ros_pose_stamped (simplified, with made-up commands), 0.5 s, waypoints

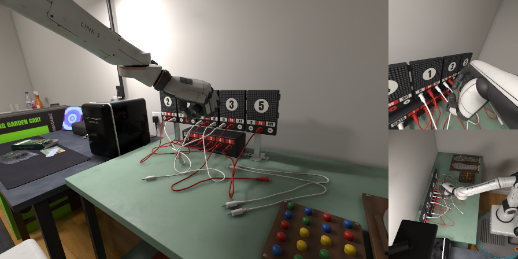R 681 -20 950, 47 6 -88, 50 -84 21, 3, tips 25 49 155, 25 85 156, 9 62 105, -14 57 94, -30 56 85. Base. Camera 131 -386 1097, 77 58 -28, 59 -81 -6
pose: {position: {x: 0.6808, y: -0.0197, z: 0.9496}, orientation: {x: 0.928, y: 0.280, z: 0.243, w: 0.042}}
gripper: {position: 0.0035}
thumb: {thumb_x: 0.0246, thumb_y: 0.0485, thumb_z: 0.1550}
index: {index_x: 0.0253, index_y: 0.0847, index_z: 0.1565}
middle: {middle_x: 0.0091, middle_y: 0.0619, middle_z: 0.1054}
ring: {ring_x: -0.0141, ring_y: 0.0571, ring_z: 0.0939}
little: {little_x: -0.0305, little_y: 0.0557, little_z: 0.0848}
base: {forward: 0.0000, left: 0.0000, turn_left: 0.000}

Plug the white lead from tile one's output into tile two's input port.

pose: {position: {x: 0.6214, y: -0.0033, z: 0.9190}, orientation: {x: 0.807, y: 0.534, z: 0.252, w: 0.016}}
gripper: {position: 0.0039}
thumb: {thumb_x: 0.0246, thumb_y: 0.0486, thumb_z: 0.1550}
index: {index_x: 0.0253, index_y: 0.0851, index_z: 0.1565}
middle: {middle_x: 0.0092, middle_y: 0.0618, middle_z: 0.1057}
ring: {ring_x: -0.0141, ring_y: 0.0570, ring_z: 0.0938}
little: {little_x: -0.0301, little_y: 0.0557, little_z: 0.0850}
base: {forward: -0.0002, left: 0.0000, turn_left: 0.000}
